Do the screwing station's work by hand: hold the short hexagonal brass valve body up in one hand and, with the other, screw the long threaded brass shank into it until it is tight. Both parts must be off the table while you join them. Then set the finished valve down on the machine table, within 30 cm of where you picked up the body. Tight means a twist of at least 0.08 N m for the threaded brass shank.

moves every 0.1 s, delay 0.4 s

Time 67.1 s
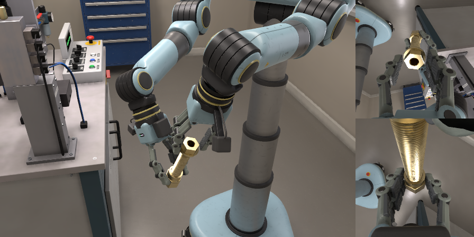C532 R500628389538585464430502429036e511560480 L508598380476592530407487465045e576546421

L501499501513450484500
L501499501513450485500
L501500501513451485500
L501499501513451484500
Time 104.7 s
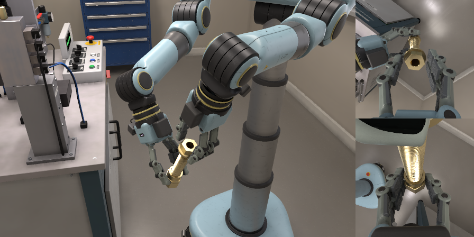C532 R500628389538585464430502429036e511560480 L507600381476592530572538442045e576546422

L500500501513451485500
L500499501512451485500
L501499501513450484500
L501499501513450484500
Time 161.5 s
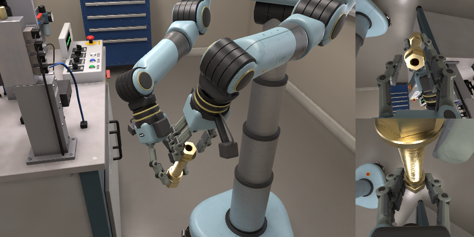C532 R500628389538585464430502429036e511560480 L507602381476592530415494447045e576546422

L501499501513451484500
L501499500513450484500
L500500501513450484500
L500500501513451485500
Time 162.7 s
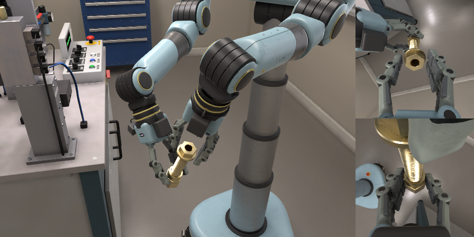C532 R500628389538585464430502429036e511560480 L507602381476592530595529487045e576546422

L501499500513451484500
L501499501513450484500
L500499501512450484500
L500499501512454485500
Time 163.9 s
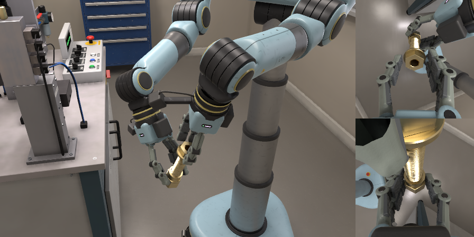C532 R500628389538585464430502429036e511560480 L507602381475592529500470595045e576546422

L501499501
hold
hold
hold
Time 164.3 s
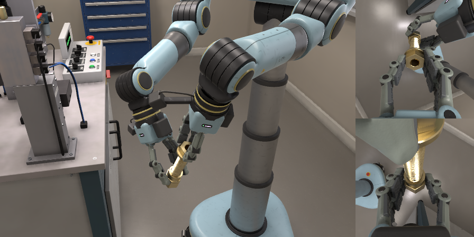C532 R500628389539585464430502429036e510560480 L507602381476592529500470595032e576546422

L501499501495520506500
L501499501490541513500
L500499501488549516500
L500499501488550516500
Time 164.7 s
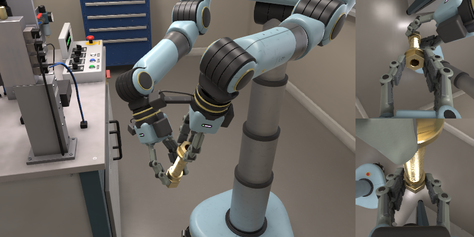C532 R500628389539585464430502429036e511560480 L507602381476592529500470595032e576546422

L501499502488550515500
L501499502488550515500
L501500502488550515500
L501500501488550515500
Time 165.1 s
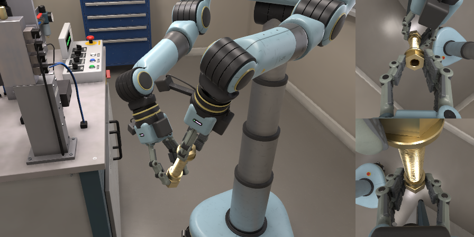C532 R500628389539585464430502429036e510560479 L507602381475592529564493576032e576546422

L501499501488550515500
L501499501487550515500
L501499502487550515500
L501499502488550515500
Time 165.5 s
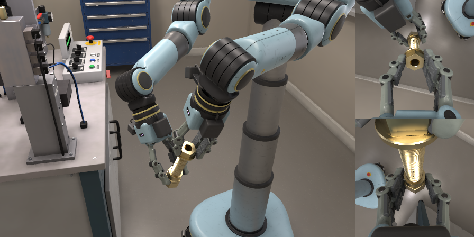C532 R500628389539585464430502429036e510560480 L507602381475592529597523512032e576546422

L501499502488550515500
L500499501488550516500
L500499501488550516500
L501499501488550516500
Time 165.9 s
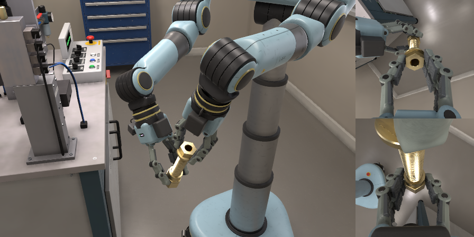C532 R500628389539585464430502429036e511560480 L507602381476592529570538440032e576546422

L501499502488550516500
L501499502488550516500
L501499502488550516500
L501500502488550516500
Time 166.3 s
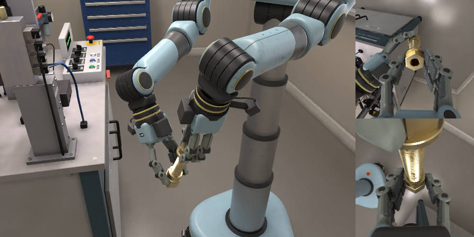C532 R500628389538585464430502429036e511560479 L507602381476593529500530405032e576546422

L501500502488550515500
L501500501488550515500
L501499501488550515500
L501499501488550515500
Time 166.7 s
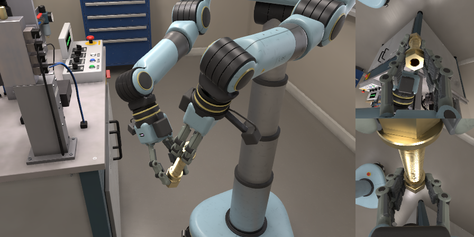C532 R500628389539585464430502429036e510560480 L507602381475592529430503428032e576547423

L501499502487550515500
L501500502488546514500
L501500502493529509500
hold
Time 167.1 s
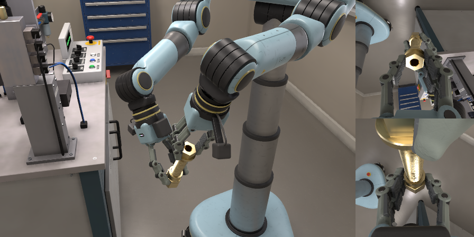C532 R500628389539585464430502429036e510560480 L507602381475592529403475496032e576546422

hold
hold
L500499501501500500513
hold
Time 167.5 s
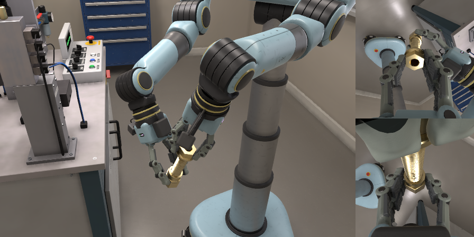C532 R500628389538585464430502429036e511560480 L507602381475592529416465541032e576546422

hold
hold
L501499501502491497500
L501499501507474491500
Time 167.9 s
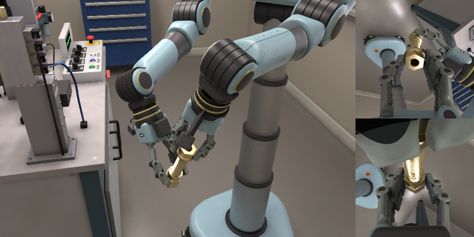C532 R500628389538585464430502429036e510560480 L507602381475592530416464540045e576546422

L501499501510461487500
L500499500511457486500
L500499501511457487500
L501499501511457487500
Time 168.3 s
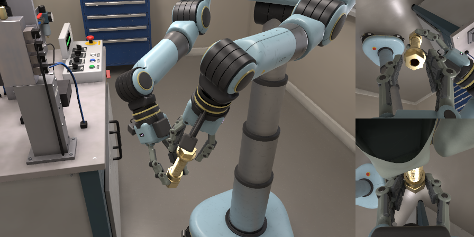C532 R500628389538585464430502429036e511560480 L507602381476592530408468523045e576546422

L501500501509467489500
L500499500504484494500
L500499500501496499500
hold
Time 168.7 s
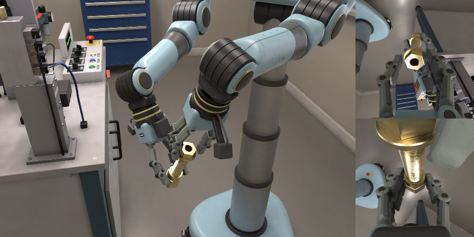C532 R500628389539585464430502429036e511560480 L507602381475592529410489458045e576546422

L501500501500501500460
L501499501500500500460
L500499501500500500460
L501499501500500500461
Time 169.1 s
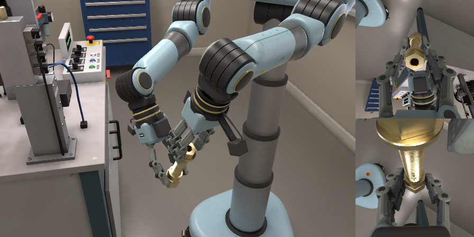C532 R500628389539585464430502429036e511560480 L507602381475592530417495445045e576546422

L501499501
hold
hold
hold
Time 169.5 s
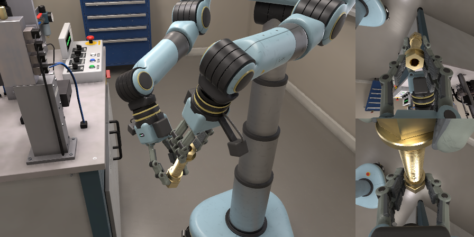C532 R500628389538585464430502429036e511560480 L507602381476592530416496445032e576546422

L500499501496515505500
L501499501492529509500
L501499501494524508500
L501499501497513504500
L501499501498509502500
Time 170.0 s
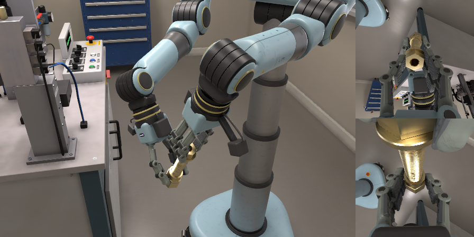C532 R500628389538585464430501429036e511560480 L507602381475592530415494447032e576546422

L500499501499508502500
L500499501499508503500
L501499501499508503500
L501499501498508502500
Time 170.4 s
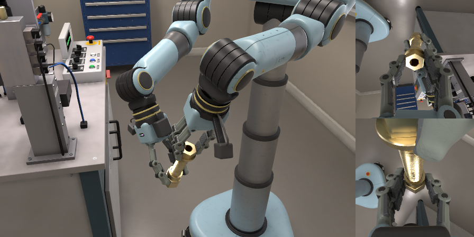C532 R500628389538585464430502429036e511560480 L507602381476593529405482476032e576546422

L501499501498507502500
L501499501499505502500
L501499501500504501500
L501499501500503501500
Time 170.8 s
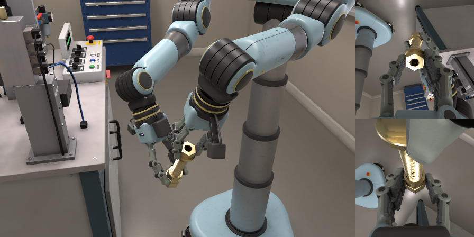C532 R500628389538585464430502429036e511560480 L507602381475592529403478488032e576546422

L501499501500503501500
L501499501500503501500
L501499501500503501500
L500499501500503501500
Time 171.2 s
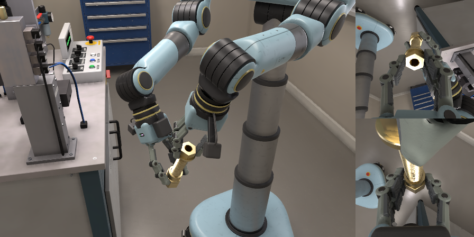C532 R500628389538585464429502429036e511560480 L507602381476592529403476495032e576546422

L500499501499503501500
L501499501499503501500
L501499501500503501500
L501499501500503501500
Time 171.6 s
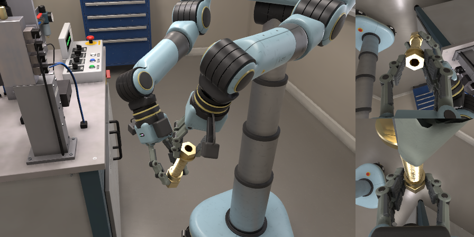C532 R500628389538585464430502429036e511560480 L507602381475592529403475499032e576546422

L501499501500503501500
L500499501499503501500
L500499501500503501500
L501499501500503501500
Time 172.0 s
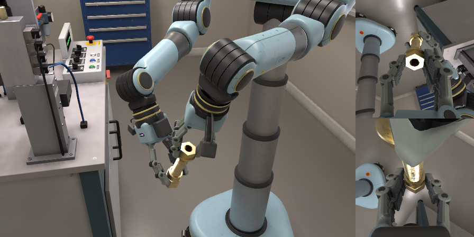C532 R500628389538585464429502429036e511560480 L507602381475592529404474502032e576546422

L501499501499503501500
L501499501499504501500
L500499501500504501500
L500499501499505501500
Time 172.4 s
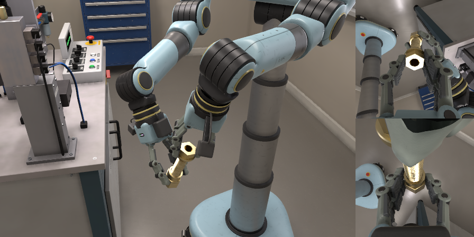C532 R500628389538585464429502429036e511560480 L507602381475592530404473506032e576546422

L501499501499507502500
L501499501498508503500
R501498501500499500500 L501499501500498499500
hold
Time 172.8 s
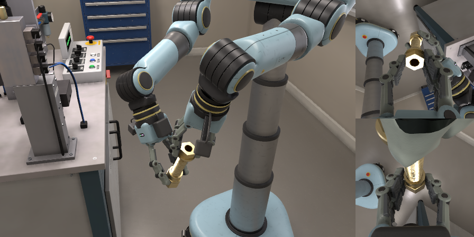C532 R500628389538585464429502429036e511560480 L507602381476592530405471511032e576546422

hold
hold
hold
L500499500499502501500
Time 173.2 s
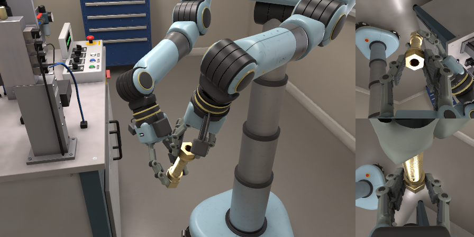C532 R500628389539585464430502429036e510560480 L507602381476592529405471514032e576546422

L500499500498505502500
hold
L500499501499503501500
hold
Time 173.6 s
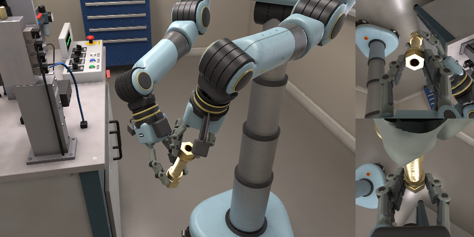C532 R500628389539585464430502429036e511560480 L507602381476592530405471514032e576546422

hold
L500499501499502501520
hold
hold
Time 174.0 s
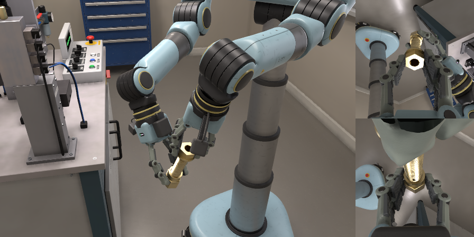C532 R500628389537585463428501430036e511561480 L507602381476592529406470516032e576546422

hold
L501499500
L502496500
L503493499500500500505
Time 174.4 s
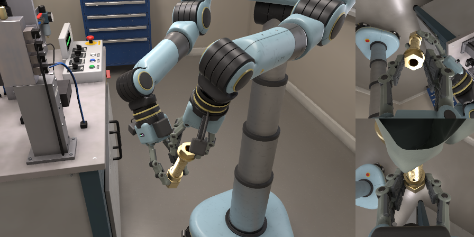C532 R500628389538585464430502429036e511560480 L506602381476593529406470518049e576546422

L504488496
R500498501499501500500 L507485494500500500513
R498498505499503500500 L511487489499499499500
R495499510499505500500 L516493485499497499513
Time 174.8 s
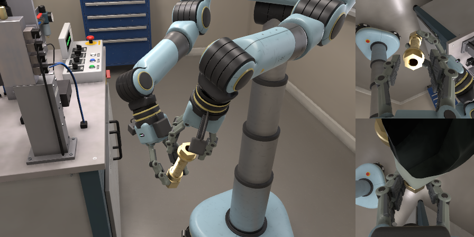C532 R500628389538585464430501429036e511560480 L507601381476593529407470518052e576546422

R490499518498508500500 L521502480498495498500
R486499525497512500500 L526511477498495498508
R482499532496515501500 L529516475497494498500
R480500536495517501500 L531517474496494497500
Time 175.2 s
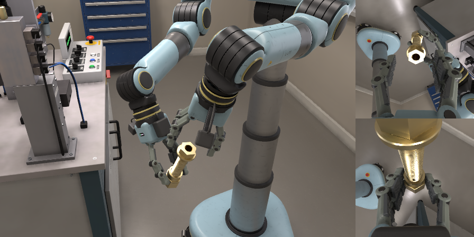C532 R499628390537585462427501431036e512563483 L510596377476593528406470517068e578546420

R479501537495518501500 L532518474496494497500
R479501537496518501500 L532517474496494497500
R479501536496518501500 L530515477496494498500
R480501535495518501500 L526511481497495498500
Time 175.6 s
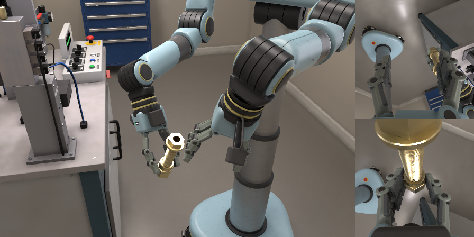C532 R492629401527584452416497447036e517574500 L522602367477595523404474510080e585549416

R480501536495519502500 L518508487498497498500
R479501536495519502500 L511504492498498499500
R479501535495518502500 L506502497
R480501535496518501500
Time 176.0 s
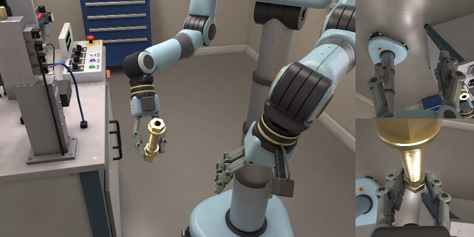C532 R483630417511580442404493472036e520580520 L535609356479596516403478503080e592551413

R480501536496518501500
R479502536496518502500 L500499500
R479502536495519502500
R480501536495519502500
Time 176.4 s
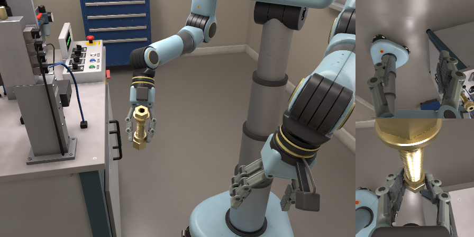C532 R473631432492576436400490500036e521582537 L539611353480597514402479501080e594552412

R480501536496519502500
R479502537496519502500
R479502537496518502500
R478502537496518502500
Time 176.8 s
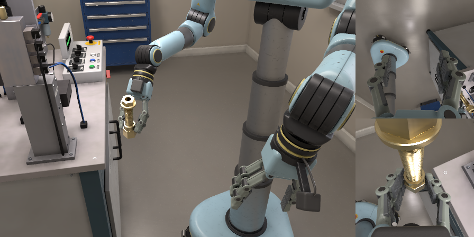C532 R464632448473572436405490529036e522580553 L539611353480597514402479501080e594552412

R475503537496518502500
R473504537497518502500
R469505538497517502500
R467505538497517502500
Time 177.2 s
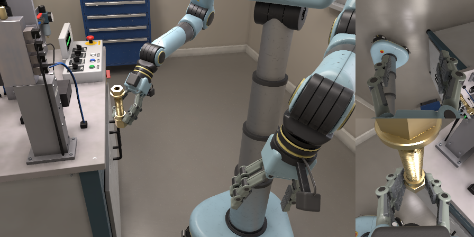C532 R455633463455568442416491554036e521576564 L539611353480597514402479501080e594552412

R465506538497517502500
R464506538497516503500
R464507539497516503500
R465506539497517502500
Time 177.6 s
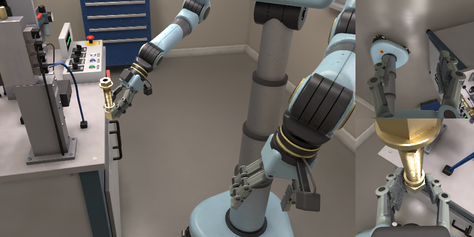C532 R442635479440564451433494574036e515572572 L539611353480597514402479501080e594552412

R465506539498517502500
R466507538498516502500
R471508533498514502500
R477510527498511501500
